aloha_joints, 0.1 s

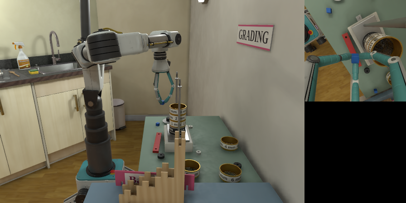R joints 120 68 -109 121 -82 90 -68, 409 -259 212, 4 -3 -100, 50 -87 4, 16, tips 0 -15 199, 13 8 199, -11 7 199. Torso joints 301. Base. Camera 355 -1303 569, 0 95 -33, 100 -1 -2
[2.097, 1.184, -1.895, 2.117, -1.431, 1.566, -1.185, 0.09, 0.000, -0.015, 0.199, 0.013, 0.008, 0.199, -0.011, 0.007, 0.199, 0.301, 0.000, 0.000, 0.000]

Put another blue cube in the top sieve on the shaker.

[2.144, 1.195, -1.911, 2.031, -1.398, 1.613, -1.083, 0.01, 0.000, -0.007, 0.197, 0.002, 0.001, 0.195, -0.002, 0.003, 0.196, 0.301, 0.000, 0.000, 0.000]
